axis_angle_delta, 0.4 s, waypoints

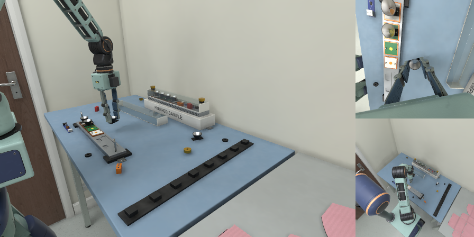R 419 264 67, 1 0 -100, 93 38 1, 34. Base. Camera 97 -579 355, 59 73 -34, 77 -64 -4

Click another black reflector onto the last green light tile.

position: -6.7 2.5 1.7; rotation: 0.01 0.01 -1.00 19.8; gripper: 2.4
